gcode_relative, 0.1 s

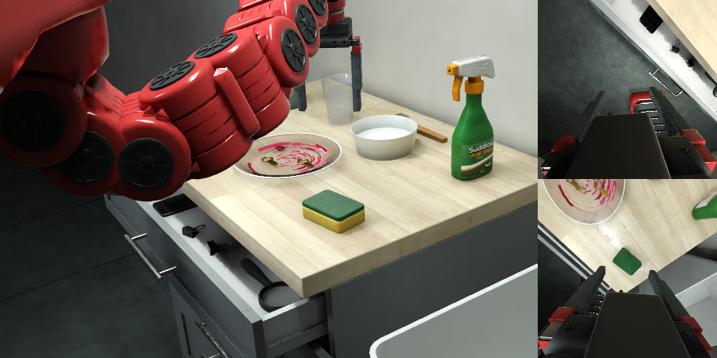R 625 -342 340, 0 0 -100, 0 -100 0, 80. L 683 202 268, 0 0 -100, 0 -100 0, 80. Camera -449 -575 730, 86 28 -43, 27 -96 -10

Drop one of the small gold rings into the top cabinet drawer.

T1 G91 G1 X1.1 Y1.2 Z-0.8 A-0.1 B-0.1 C-0.3 S80.0
